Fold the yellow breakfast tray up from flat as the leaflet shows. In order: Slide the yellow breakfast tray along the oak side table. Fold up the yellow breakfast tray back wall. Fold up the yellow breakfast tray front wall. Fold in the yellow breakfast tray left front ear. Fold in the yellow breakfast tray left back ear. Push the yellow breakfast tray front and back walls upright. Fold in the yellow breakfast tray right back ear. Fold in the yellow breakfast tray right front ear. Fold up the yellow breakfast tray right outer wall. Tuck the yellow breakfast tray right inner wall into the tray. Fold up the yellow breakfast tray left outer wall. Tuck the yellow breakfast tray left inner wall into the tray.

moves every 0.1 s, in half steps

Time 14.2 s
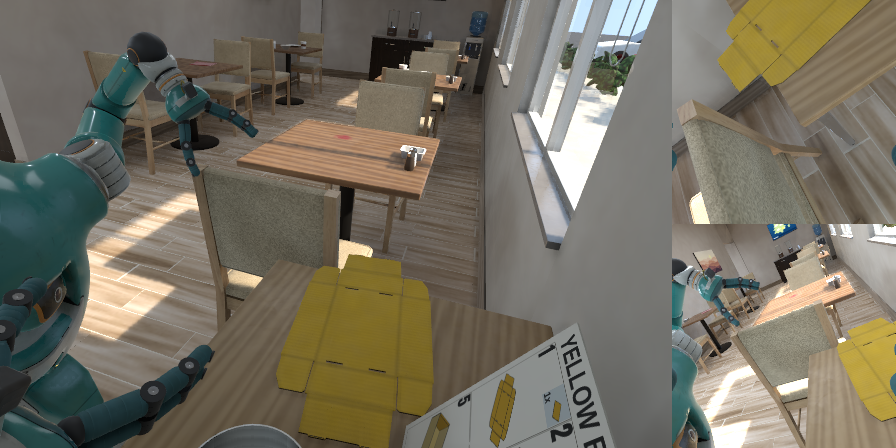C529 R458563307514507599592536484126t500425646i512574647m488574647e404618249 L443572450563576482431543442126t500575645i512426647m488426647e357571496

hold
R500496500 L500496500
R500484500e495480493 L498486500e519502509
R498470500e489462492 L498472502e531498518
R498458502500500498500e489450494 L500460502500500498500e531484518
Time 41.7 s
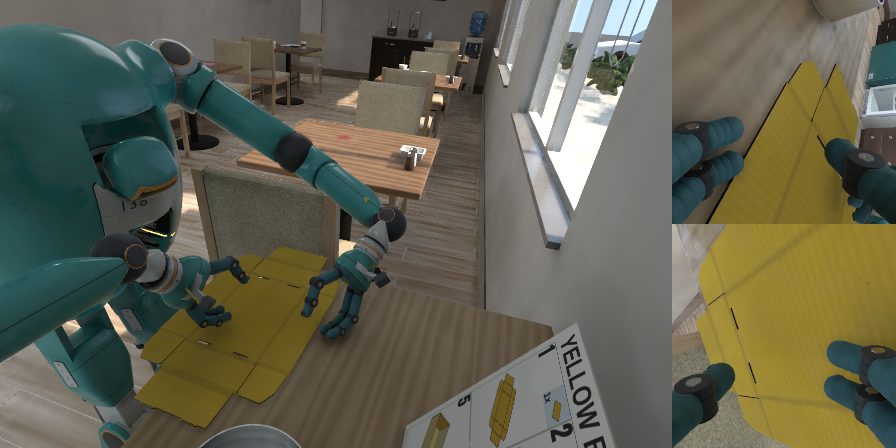C529 R457622392546569556457572446053t500462645i512533646m488531646e399571292 L498628384444553436440421487049t500534645i512468646m488468646e479580472

R418518534501462502500t500505500i500495500m500496500
R419532535504468500500t500505500i500495500m500495500
R428544535506474499500t500505500i500495500m500496500
R456542521503486498500t500505500i500495500m500496500e475538510
R488536507502496499500t500505500i500495500m500496500e480530509
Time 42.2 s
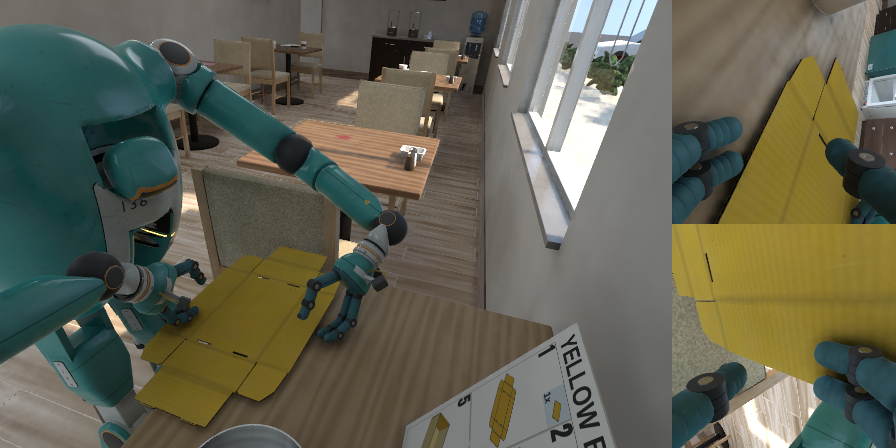C529 R437631401531567568473574439039t500470645i512525646m488525646e394576293 L498629383443553437439422489049t500534646i512467646m488468646e479580470

R500534500t500505500i500495500m500496500e482526508
R502528499t500505500i500495500m500496500e482522508 L498500501
R500518500t500505500i500495500m500496500e490516506 L487502505
Rt500505500i500495500m500496500e497504502 L479500508
Rt500505500i500495500m500496500 L474502511
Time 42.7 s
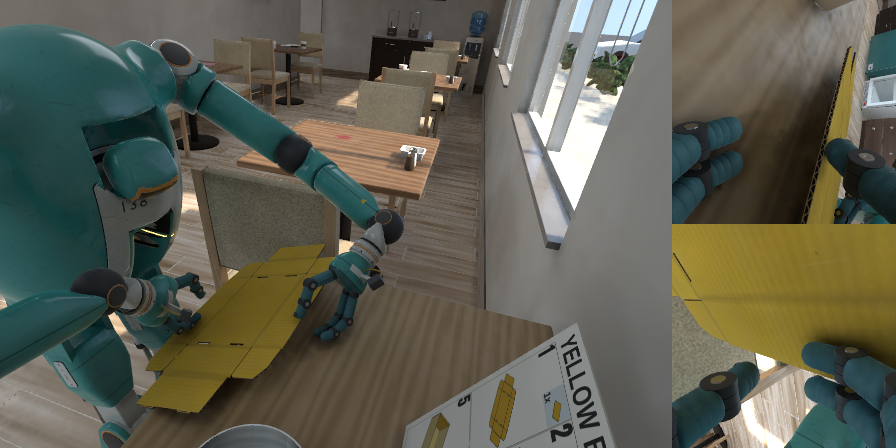C529 R437637401531567568473574439024t500477645i512518646m488519646e391580294 L495629384443553437439422489050t500534646i512467646m488467646e478581474

R503494501t500505500i500495500m500496500 L478498510
R508476498497498502500t500505500i500495500m500496500 L487502505
R518458494493496504500t500505500i500495500m500496500
R539458487489494504500t500505500m500496500 L500500500
R559470478485492506500t500505500m500496500
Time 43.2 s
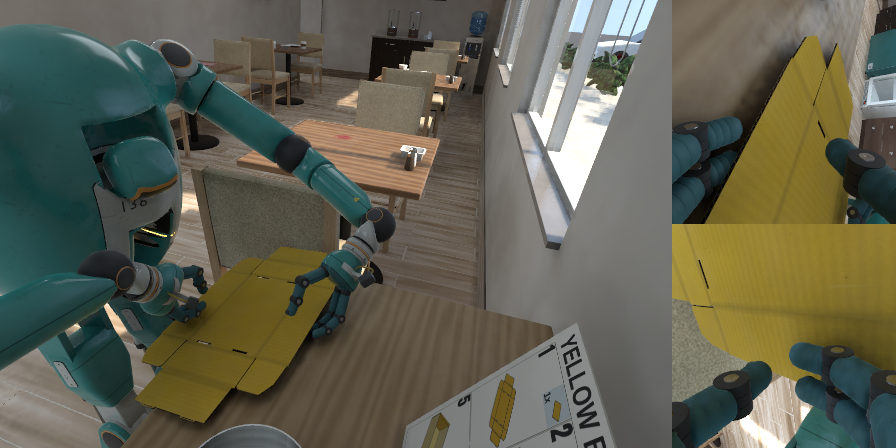C529 R442630399527571565473571435010t500485645i512511646m488514646e398574293 L492629385443553437439422489050t500534646i512467646m488467646e477582477

R571480471483492507500t500501500m500499500
R576486468485494506500t500507497i500494498m500495498
R579498468489496504500t500501500i500499500m500501500e557448511
R574512471490498503500t500506498i500496499m500496499e545466513
R541526483t500510496i500493497m500492497e523496512
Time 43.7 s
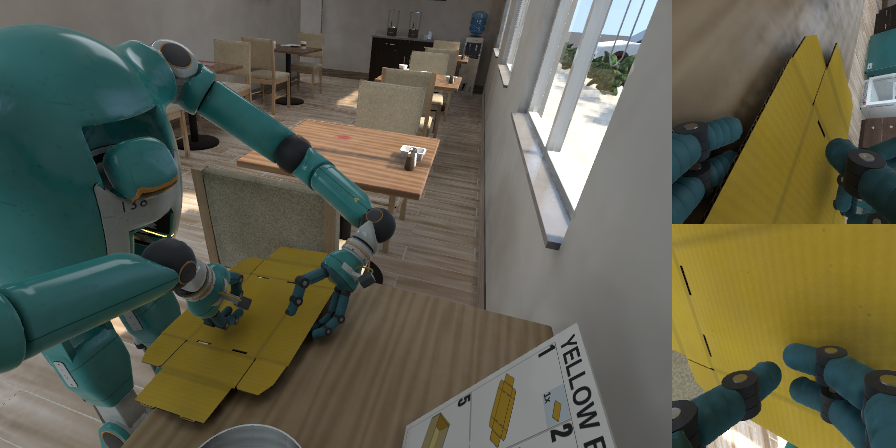C529 R462628391521580557473561425002t500490644i512508646m488510646e415559295 L492629385443553437439421489050t500534646i512467646m488467646e478582478

R511532496t500513494i500491496m500490496
R500536500t500495503i500504502m500502502
R500532500
R497524499i500507503
Rt500497501i500509503m500506502
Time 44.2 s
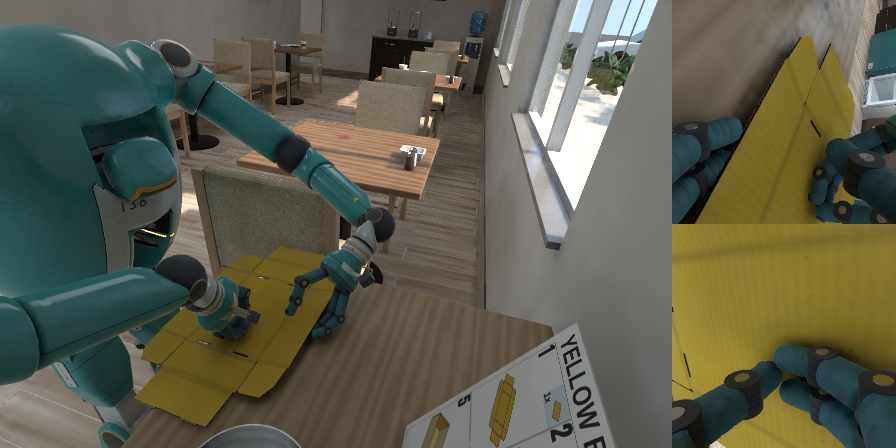C529 R464634390521580556473560425000t500490646i512502644m488504644e416562297 L492629385443553437439422489052t500534646i512467646m488463647e477582478

Ri500511504m500508503 Lm500505500
Ri500513504m500509504 Lm500506499
Ri500514504m500511504 Lm500507499
Ri500516504m500512504 Lm500507499
Ri500517505m500513504 L502496499m500508499
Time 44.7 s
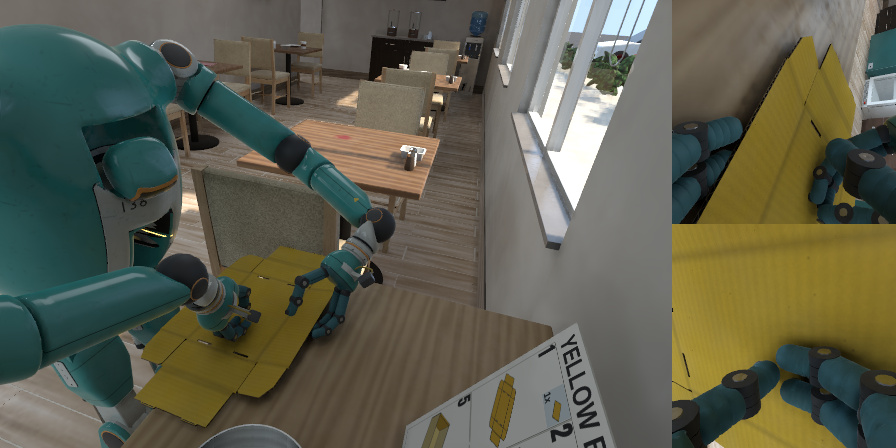C529 R464634390521580556473560424000t500489646i512504645m488505645e416562297 L492629385443553437439422489051t500534646i512467646m488464647e478582478

Ri500517505m500513504
Ri500518505m500514505 Lm500509499
Ri500518505
Ri500519505m500515505 Lm500510498
Ri500520505m500515505
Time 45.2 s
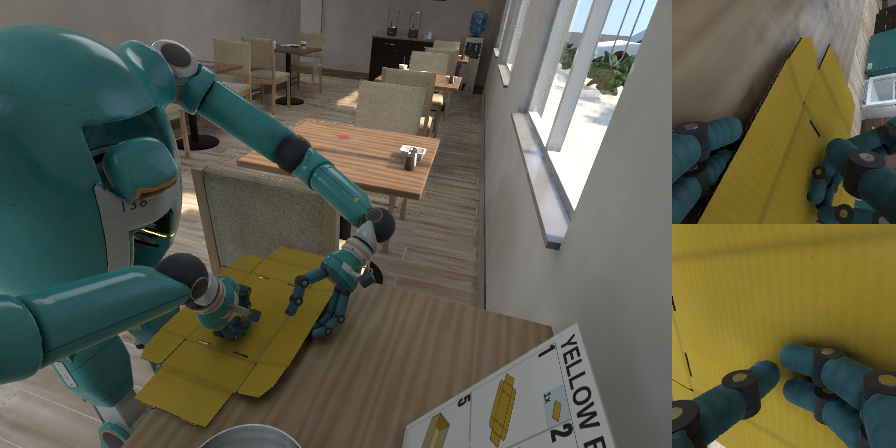C529 R464634390521580556474560425001t500489646i512506645m488507645e416562297 L492629385443553437439421489051t500534646i512467646m488464647e478582478

R496520498501502502500i500520505m500516505 L496484498505494504500m500511498
Ri500521505 L487466498513484511500
Rm500516505 L482462501517476513500
Ri500522506m500516505 L480470502515472514500m500512498
Rm500516505 L480478502513472515500m500513498
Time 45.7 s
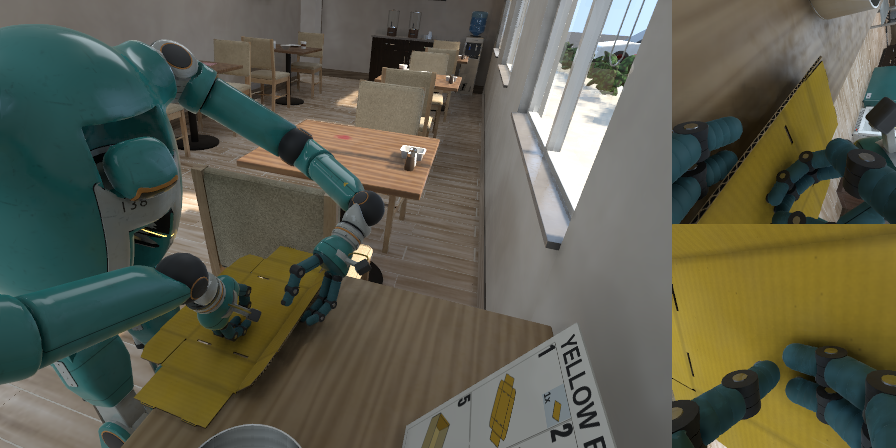C529 R464634391521580557473560425002t500489646i512508645m488508646e416562297 L489622385450555433451419469051t500534646i512467646m488464647e478580486

Ri500522506m500517506 L481480504512472516500
L478482506512472516500m500514497
Ri500522506 L471490510513470515500e496486549
L461498513511470512500e492484553
Ri500522506m500517506 L452506516511470507500m500510498
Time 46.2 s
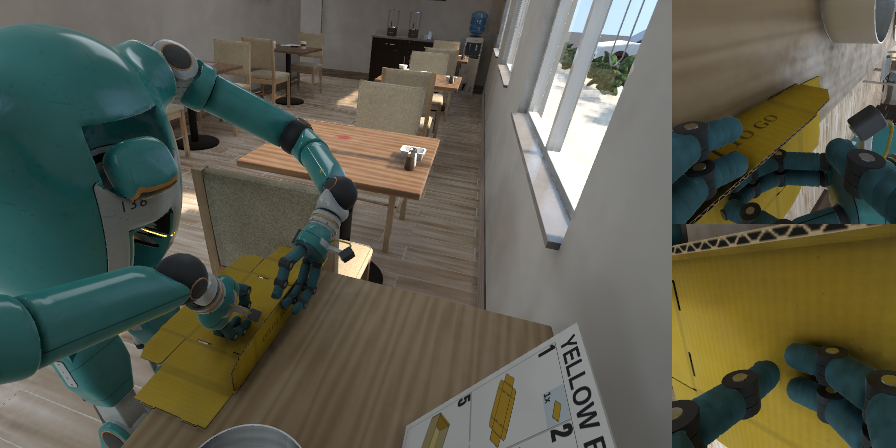C529 R464633391521579557473561425003t500489646i512509646m488509646e416562297 L483619387462558428470418451048t500534646i512467646m488471645e477577498

Ri500523506 L450518517513474502500
Rm500518505 L451530515513480499500m500504500
L464526509511488498500m500500501
Lm500496501
Ri500523505 Lm500494502
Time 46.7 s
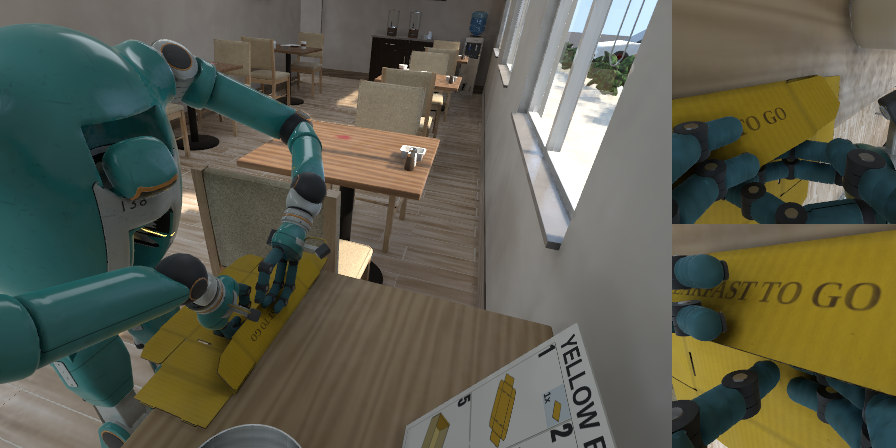C529 R464633391521579557474561425003t500489646i512509646m488509646e416562297 L475623390474564428477423440044t500534646i512467646m488478645e476574505

Lm500492502
Ri500524505 L512496497498500504500m500490502
Rm500519505 L539478491492500507500m500488502
Ri500524506 L563476485493492504500m500489501
Ri500524506 L572488481497484502500m500491500
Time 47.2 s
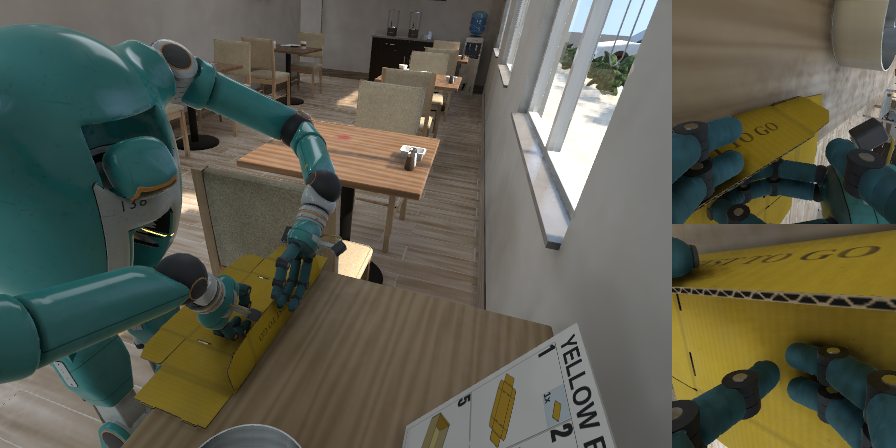C529 R464633391521579557474561425003t500489646i512509646m488509646e416562297 L484618387475560424481420443050t500534646i512467646m488467647e477574503

Ri500524506 L564484491504478500500m500494500
Ri500525506 L548468507516476495500
L526460524522476494500m500501500
Rm500519506 L505462536521474497500m500504500
L496474530515480498500
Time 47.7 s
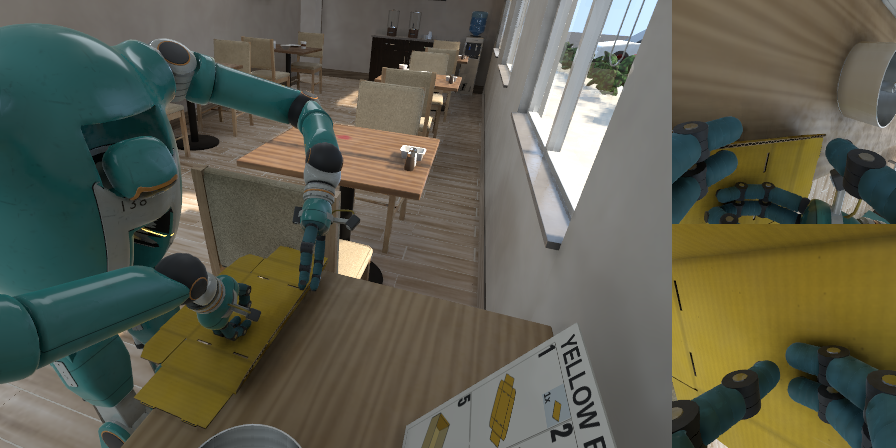C529 R464633391522579557474561425004t500489646i512510646m488510647e416562297 L492610392494572431493430429051t500534646i512467646m488465647e481562505

L500488512
Rm500519505 L501500502503498501500
hold
L502500499
hold
R497526495
R499526494 B499500500
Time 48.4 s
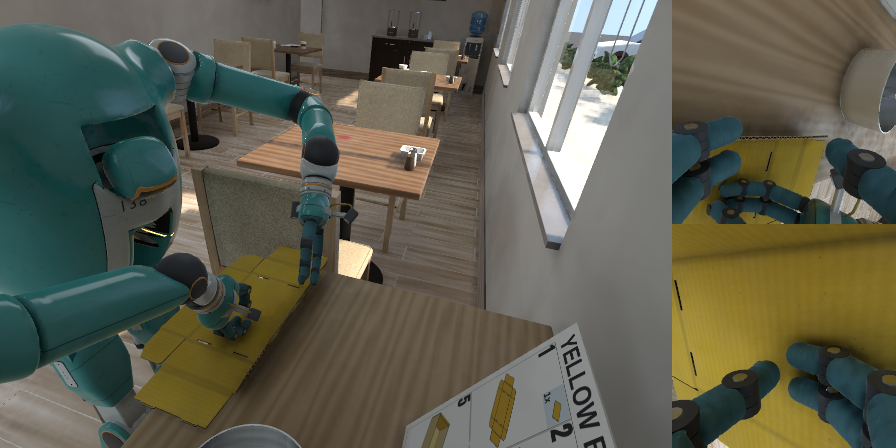C529 R464633391521579557474561425004t500489646i512510647m488510647e416562297 L492609393496573432495432427050t500534646i512467646m488466647e481560506

R502526492 B497500500
R507526492i500525505 B495500500
R508526491 B494500500
R510526490 B493500500
R512526489 B492500500
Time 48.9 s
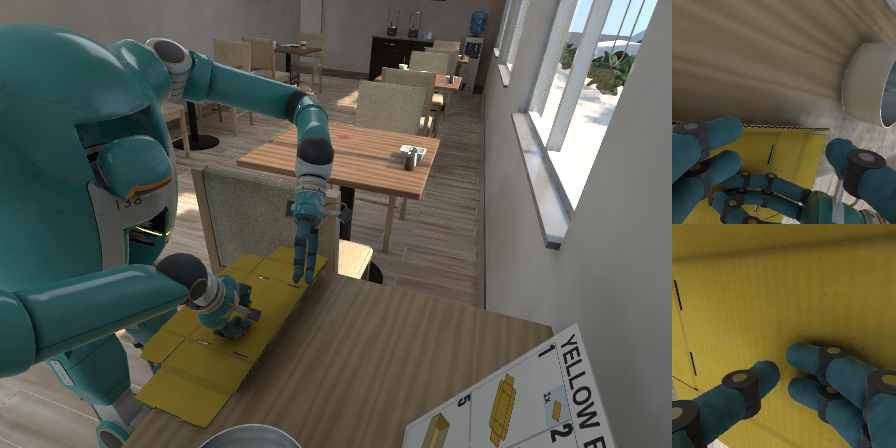C529 R464633391521579557473561425004t500489646i512510646m488510647e414561298 L489609394496573432495432427050t500534646i512467646m488466647e479560507

R514526488 B491500500
R516526488m500520505 B490500500
R518526487 B489500500
R520526486 B487500500
R522526485 B486501500
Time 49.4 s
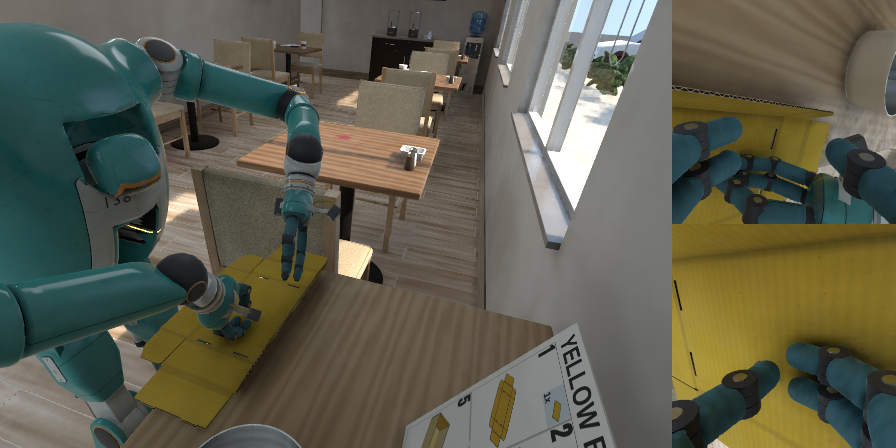C529 R464633391521579557473561425004t500489646i512510646m488510647e410560301 L484609396495573432495432427050t500534646i512467646m488466647e473560509

R522526485i500526506 B486501500
R523526487 B486500500
R524526486e512506509 B485500500
R526526485e513506511 B484500501
R526526485 B483500501
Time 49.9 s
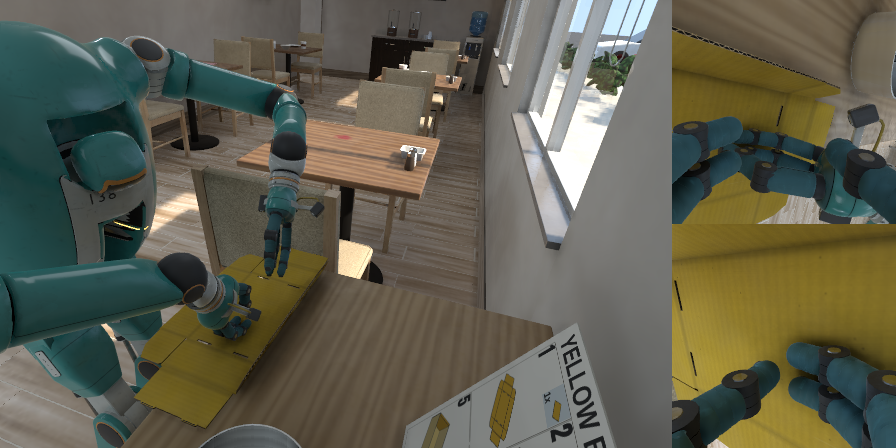C529 R464633391522579557473561425004t500489646i512510647m488510647e406559305 L476609398495573432495432427050t500534646i512467646m488466647e465560512

R526526485 B483500500
R524528486499500503500 B484501500
R524528486 B484501500
R525528488 B484500500
R525528488 B484500500
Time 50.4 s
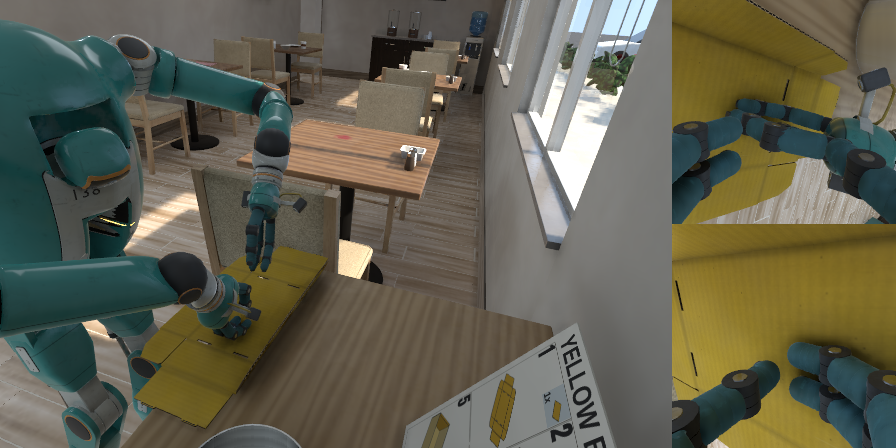C529 R464633391522579557474561425005t500489646i512510647m488511647e400560310 L467609402496573432495432427050t500534646i512467646m488466647e456560515

R523528487 B484500500
R523528487 B485500500
R521528488 B485500500
R519528489i500524505m500518505 B486500500
R517528490 B487500500
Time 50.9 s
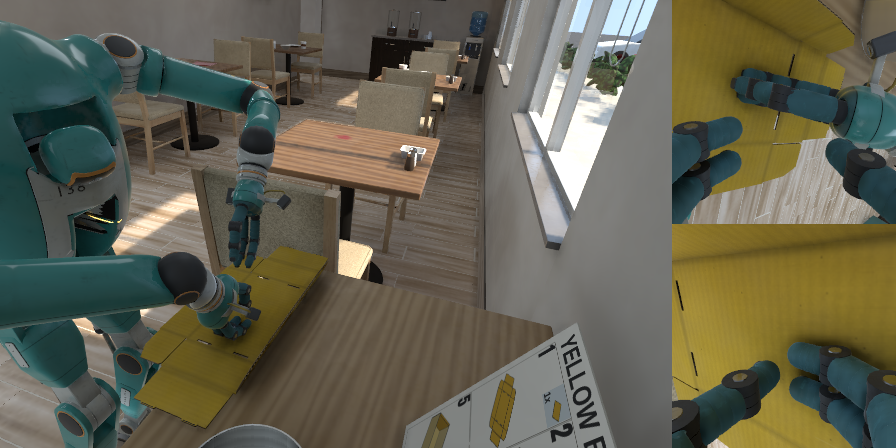C529 R464633391522579557474561425005t500489646i512511647m488511647e394562316 L459609404496573432495432427050t500534646i512467646m488466647e448560517

R515528489 B488501500
R513528490 B489501500
R511528491 B490500500
R509528492 B491500500
R506530494i500523505 B492500500
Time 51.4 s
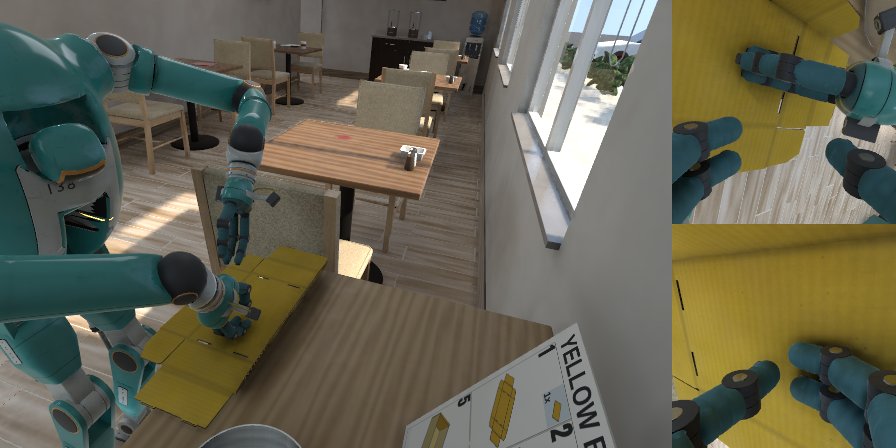C529 R464633391522579557474561425005t500489646i512511647m488511647e391563321 L453609406496573432495432427050t500534646i512467646m488466647e443560519

R503530494m500517504 B493500500
R501528495 B495500500
R498528497i500522505 B496500500
Rm500516504
R492530498
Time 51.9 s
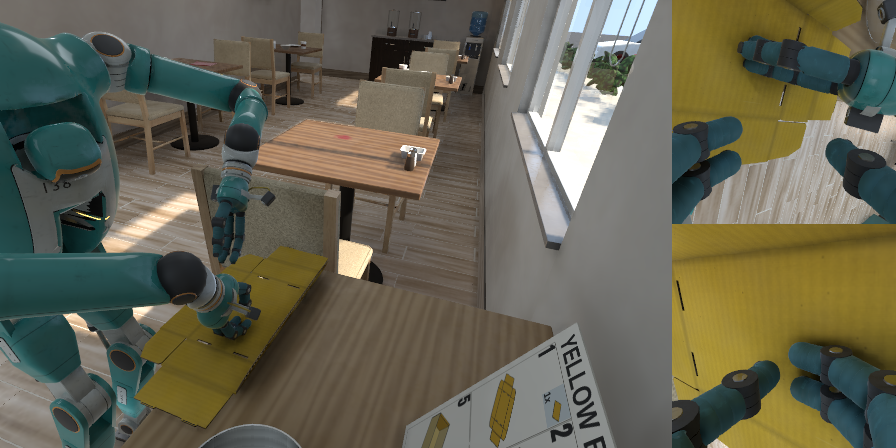C529 R464633391522579557474561425005t500489646i512511647m488511647e389563323 L451609407496573432495432427050t500534646i512467646m488466647e440560520

hold
hold
Ri500521505m500515504
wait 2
R502512499500500500500 L466522508502498499500t500495500i500505500m500506500
R502522499i500521505 L432542518504494495500
R501528497i500519505m500513504 L420550521506492494500t500497499i500502500m500503499
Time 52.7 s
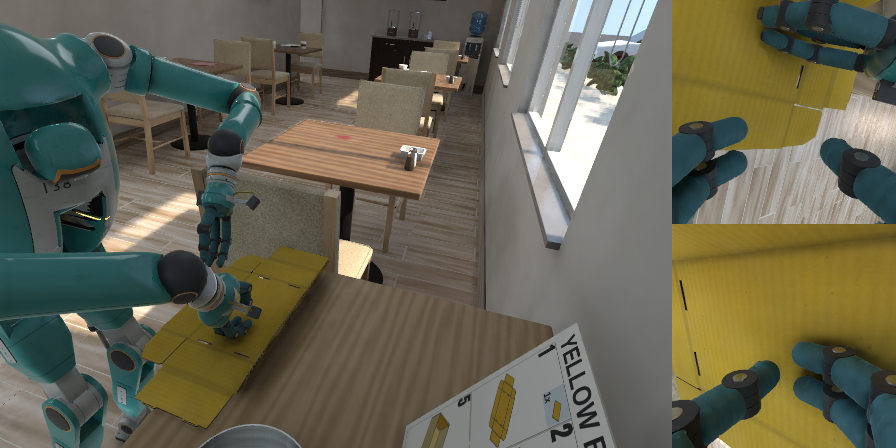C529 R464632391523579557474561425007t500489646i512513648m488513647e390563323 L442615409500575433495433426042t500530646i512471646m488471647e438563522

Ri500517504m500512504 L422554517504494495500t500489498i500508499m500509498
Rm500511504 L432566507t500499500i500501500m500501500
Ri500517504 L447574496
Rm500511504 L470578487
Ri500517505 L495576480
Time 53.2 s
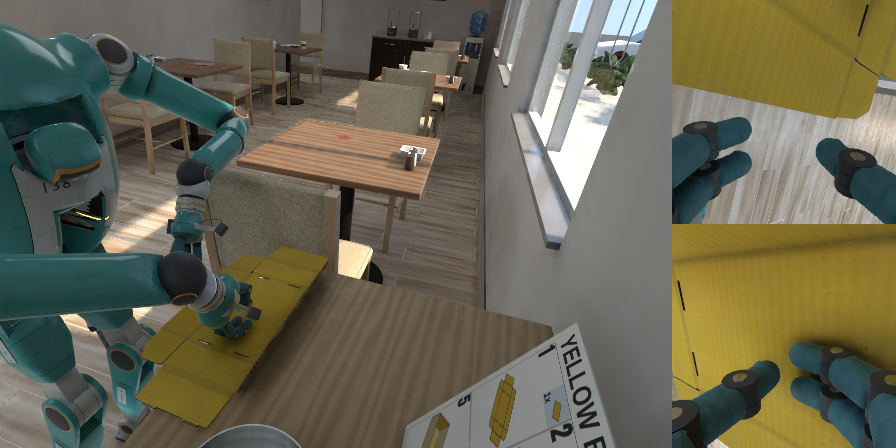C529 R464633391523579557474561425005t500489646i512511647m488511647e389564323 L427634409502575434495434425039t500528645i512473646m488473647e431579522

L532546475e505514472
Ri500517505m500511504 L553512476e522484474
Ri500517505 L539474487e523472487
L514448496e519470501
L515438494499504498500e522460499
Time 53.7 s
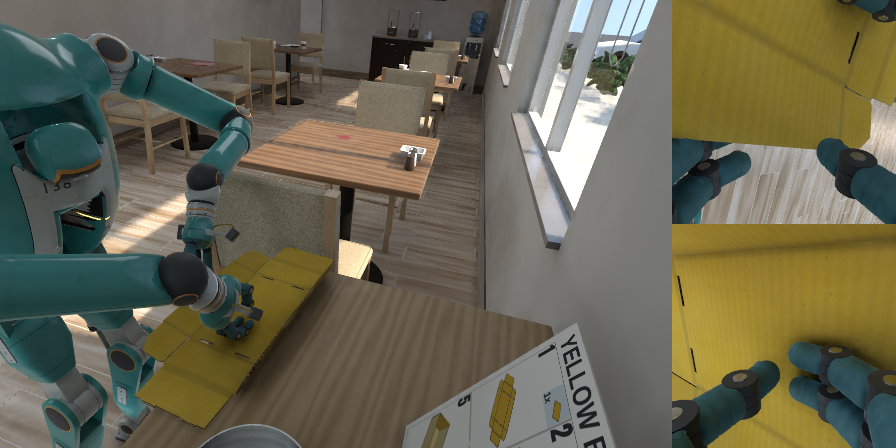C529 R465633390523579557474561425005t500489646i512511647m488510647e390564323 L434631406501576434496435424041t500529645i512468647m488472647e434577518

Ri500516504 L530440488500510496500i500505500
L546448483501520495500i500506500
Rm500511503 L556466481500528493500i500507499
Ri500515504 L567484480498532492500i500508499
L567500480499530494500i500508499
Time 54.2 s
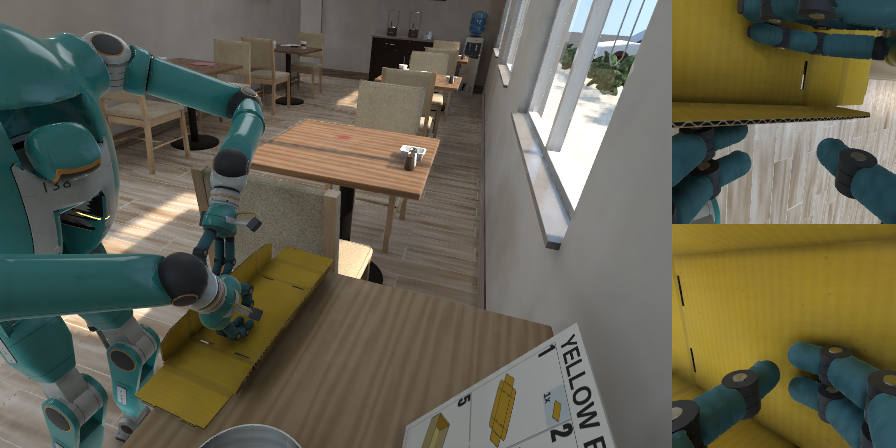C529 R465633390524579557474561425004t500489646i512511647m488510647e389564323 L446622402491576435477435427040t500529645i512471647m488472647e441564513

L560514479497520495500
L547522482
L527520491499502498500
L511508496i500499500
Ri500515504 Li500495501
Rm500512503 Li500493502
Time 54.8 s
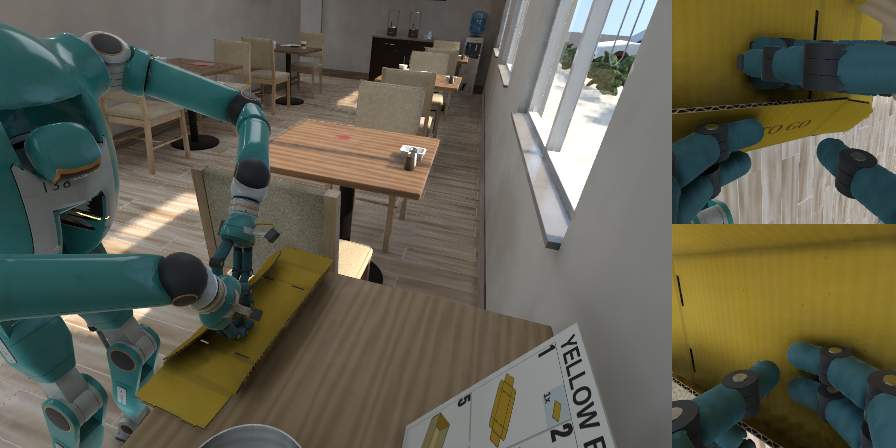C529 R465633390524579557474561425004t500489646i512510647m488510647e389564323 L453625399488576436472435429035t500529645i512480644m488472647e442565508

Li500491503 E501498
Li500490503 E513481
Li500489503 E533452
Li500488503 E553423
Ri500515505 Li500487503 E562409
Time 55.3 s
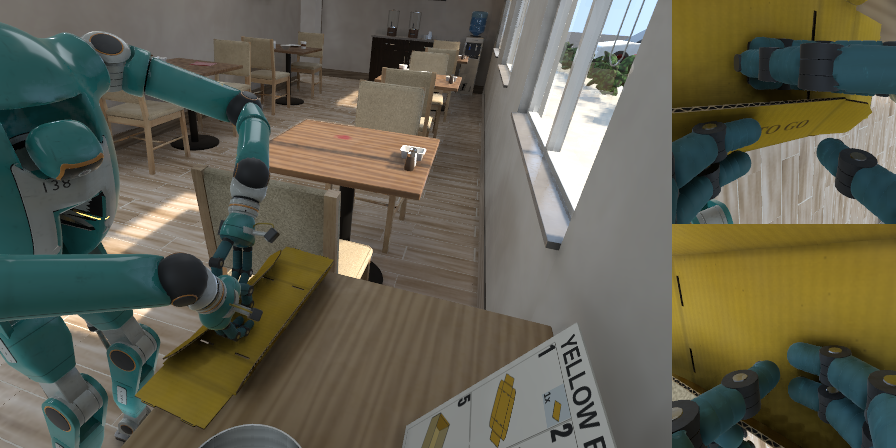C529 R465633390524579557474561425004t500489646i512510646m488510646e389564323 L453625399488576436472435429036t500529645i512478645m488472647e442565508

Li500486503 E556418
Li500485503 E537446
Li500484503
Li500483503
Rm500513504 Li500482503
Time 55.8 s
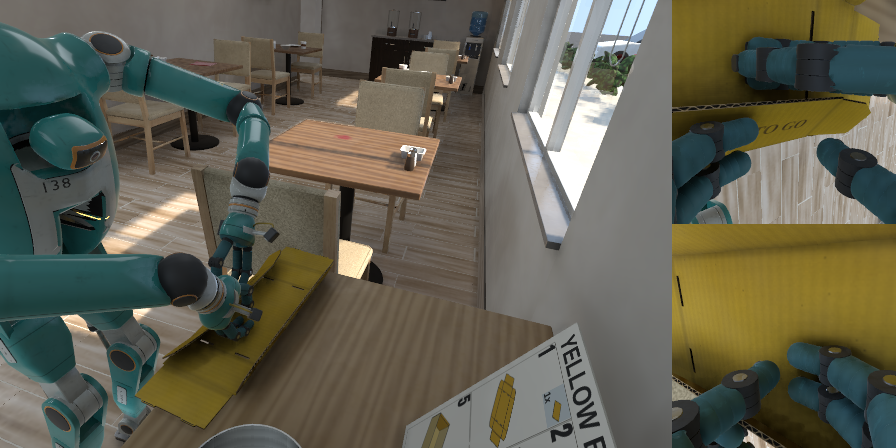C529 R465633390524579557474561425004t500489646i512510647m488510646e389564323 L453625399488575435472435429037t500529645i512477646m488472647e442565508

Ri500514505 Li500482503
Li500481503
Li500480503
L505506503t500496500i500495502m500505500
L485490515t500495500i500502501
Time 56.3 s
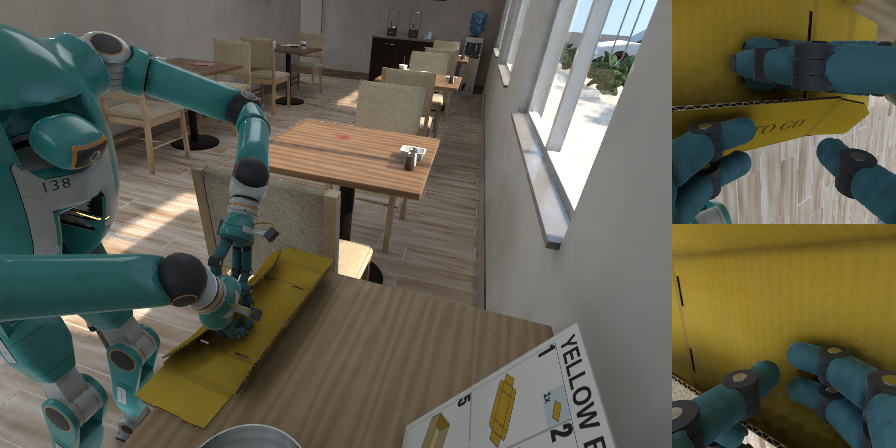C529 R465633390524579557474561425004t500489646i512510647m488510646e389564323 L453624399488575435472435430037t500528645i512475646m488473647e443565508

L463474528503498503500i500504500m500505500
L450476543504500507500t500495500i500505500m500505500
L453490557504504509500t500496500i500505500m500505500
L470508572504504511500t500496500i500505500m500505500
Rm500514504 L490518586504504509500t500496500i500505500m500505500
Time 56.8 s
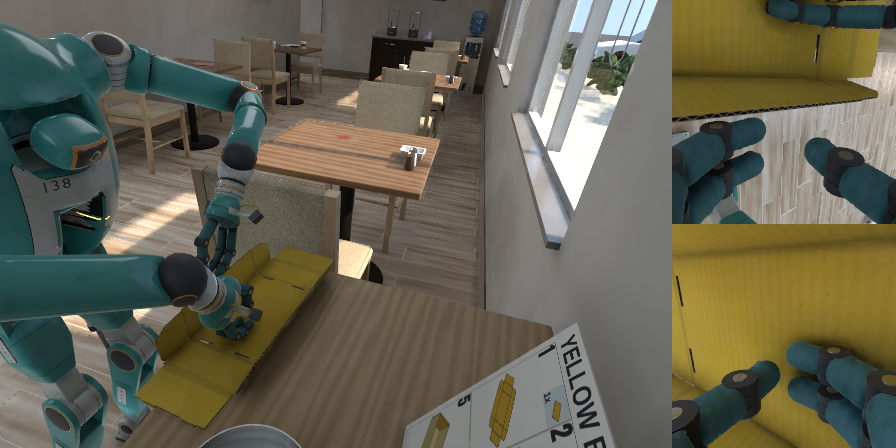C529 R465633390524579557474561425004t500489646i512510647m488509646e389564323 L442621412484577438475436427022t500521645i512482647m488481647e440561521

L508522588509508504500t500496500i500505500m500505500
L521522588514510499500t500496500i500505500m500505500
L530522584518510496500t500496500i500505500m500506500
L534522583519510494500t500496500i500504500e493472526
Ri500515504 L533522581521512493500t500496500e494472520
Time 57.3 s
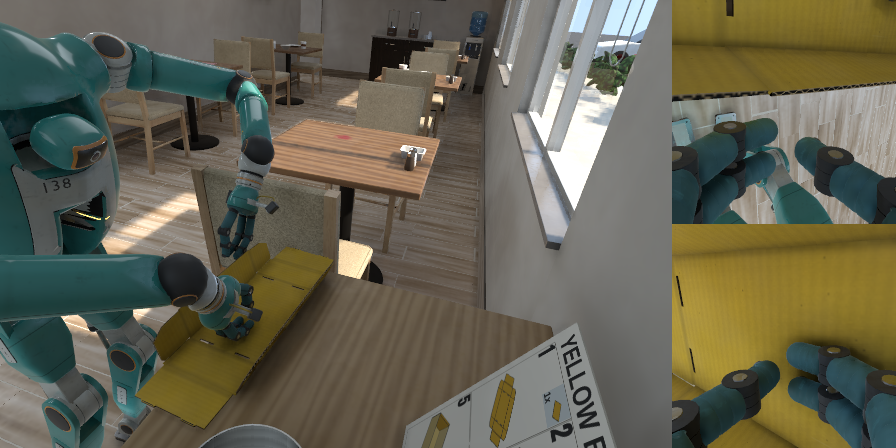C529 R465633390524579557474561425004t500489646i512510647m488510646e389564323 L447627437480584450468446422009t500515645i512489647m488488647e435555533

L534522575521512493500t500498499i500503499m500503499e495480515
L531516542t500492497i500507497m500507497
Rm500514504 L530512508506502499500t500498499i500502499m500502499
L545494490505504497500t500495499i500504499m500504499
L558480486505504497500t500493497i500505498m500506498
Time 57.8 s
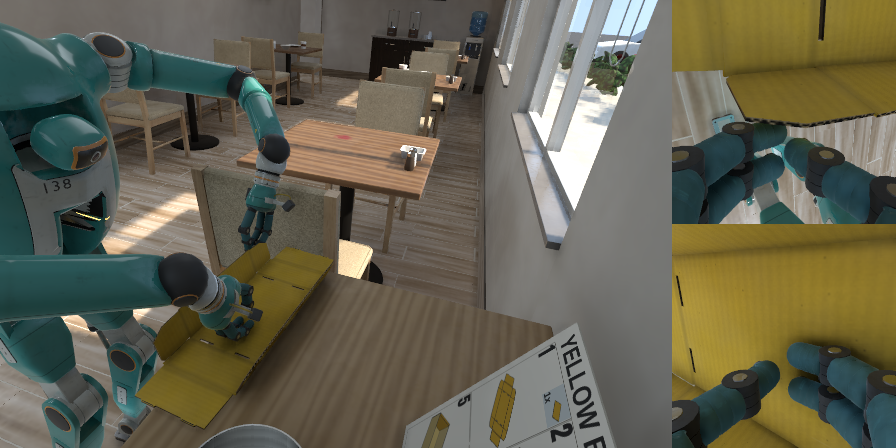C529 R465633390523579557474561425004t500489646i512510647m488510646e390564323 L457630446481590461461456419000t500509644i512493645m488493645e436553532

L558476473498498500500t500502502i500497501m500497501
L551478459491494504500i500495502m500495502
L536486449481492508500i500494502
L522494440474490512500t500504502i500497501
L514512440470492512500i500499500
